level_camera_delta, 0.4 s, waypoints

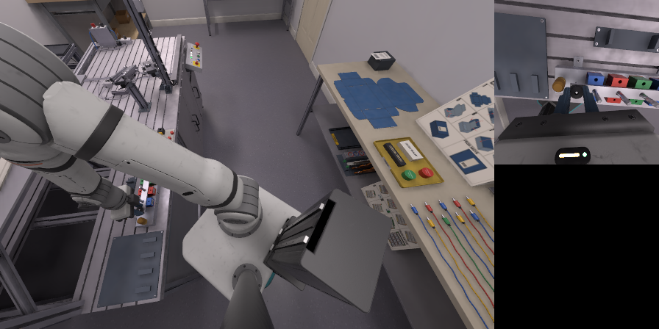R -429 658 161, 0 100 0, -31 0 95, 23. Base. Camera 734, 0 87 49, 100 0 0

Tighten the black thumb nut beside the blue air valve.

R500499500499522500515 B500500500
